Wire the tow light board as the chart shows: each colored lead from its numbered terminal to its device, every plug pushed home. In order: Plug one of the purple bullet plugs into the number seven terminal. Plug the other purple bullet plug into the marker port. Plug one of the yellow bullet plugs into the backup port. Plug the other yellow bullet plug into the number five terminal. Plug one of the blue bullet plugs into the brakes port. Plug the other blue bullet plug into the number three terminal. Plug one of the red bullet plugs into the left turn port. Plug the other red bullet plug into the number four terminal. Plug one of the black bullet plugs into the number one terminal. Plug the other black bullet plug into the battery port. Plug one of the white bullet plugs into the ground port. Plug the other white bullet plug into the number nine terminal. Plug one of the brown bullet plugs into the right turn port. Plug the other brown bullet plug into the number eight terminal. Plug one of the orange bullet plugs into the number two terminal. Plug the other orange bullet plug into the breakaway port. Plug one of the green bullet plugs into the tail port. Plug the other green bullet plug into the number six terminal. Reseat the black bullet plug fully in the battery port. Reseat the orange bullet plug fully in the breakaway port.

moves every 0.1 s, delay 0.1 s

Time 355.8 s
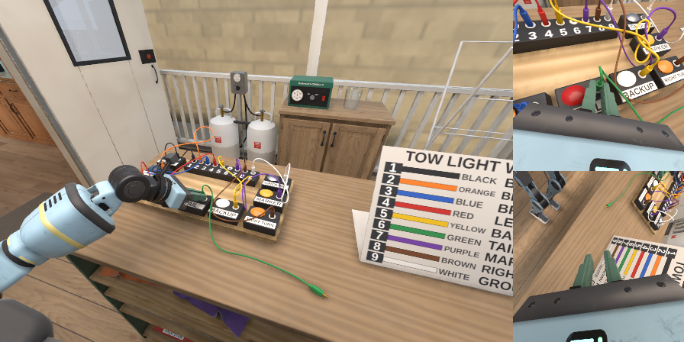C535 R606564280449582526455449573021e641557199 L457610367555566551568500427010e379586280 E517535

hold
hold
L500500500499500500510
hold
L500500500500500500500
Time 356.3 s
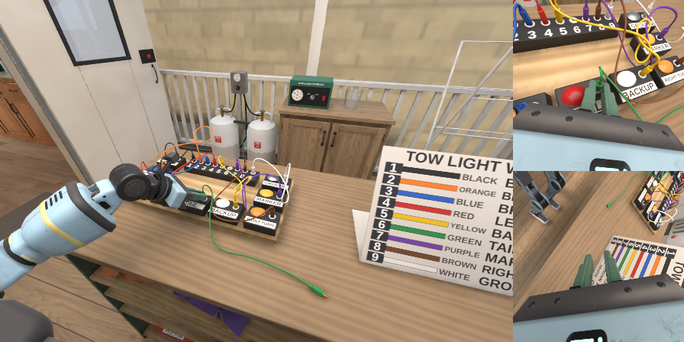C535 R606564280449582526455449573021e641557199 L457610367554567550568500427019e380586280 E517535

L500500500
L499498499
L493487494
L488472488
L489455487499500499500
L498446488495500497500
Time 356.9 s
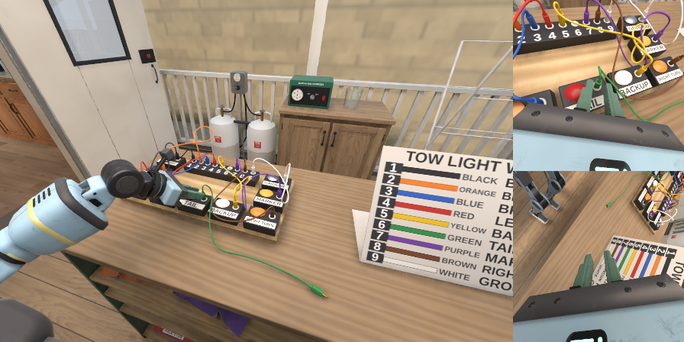C535 R606564280449582526455449573021e641557199 L454604364554567550568500427020e376582279 E517535

L515454483483499492500e508486518
L532469474470498486505
L540483470464497485500
L541490468462497486500
L542492467461496489500
